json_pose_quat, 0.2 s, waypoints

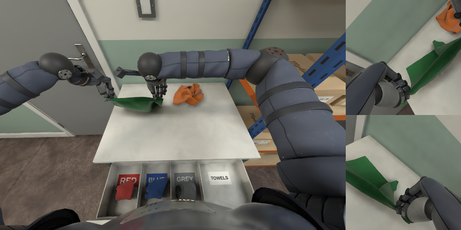R 537 40 979, -5 0 -100, 100 -4 -5, 0, tips 15 39 125, 22 53 126, 4 51 127, -12 47 121, -28 49 109. L 551 252 979, -5 1 -100, -96 27 5, 0, tips 13 -39 125, 21 -52 126, 5 -52 126, -13 -47 121, -27 -49 110. Base. Head -5 52. Camera 125 -6 1353, 61 -5 -79, -9 -100 0
{"right": {"position": [0.537, 0.040, 0.979], "rotation": [0.017, -0.722, -0.691, 0.019], "gripper": 0.000, "thumb": [0.015, 0.039, 0.125], "index": [0.022, 0.053, 0.126], "middle": [0.004, 0.051, 0.127], "ring": [-0.012, 0.047, 0.121], "little": [-0.028, 0.049, 0.109]}, "left": {"position": [0.551, 0.252, 0.979], "rotation": [0.016, 0.605, -0.796, -0.019], "gripper": 0.000, "thumb": [0.013, -0.039, 0.125], "index": [0.021, -0.052, 0.126], "middle": [0.005, -0.052, 0.126], "ring": [-0.013, -0.047, 0.121], "little": [-0.027, -0.049, 0.110]}, "base": [0.000, 0.000, 0.000], "head": [-0.088, 0.907]}

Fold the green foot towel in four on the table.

{"right": {"position": [0.523, 0.042, 0.970], "rotation": [0.020, -0.723, -0.691, 0.020], "thumb": [0.020, 0.077, 0.105], "index": [0.019, 0.032, 0.116], "middle": [0.005, 0.038, 0.120], "little": [-0.028, 0.050, 0.109]}, "left": {"position": [0.537, 0.255, 0.971], "rotation": [0.017, 0.604, -0.797, -0.019], "thumb": [0.020, -0.079, 0.104], "index": [0.019, -0.031, 0.116], "middle": [0.005, -0.040, 0.119], "ring": [-0.013, -0.047, 0.122]}, "head": [-0.086, 0.907]}
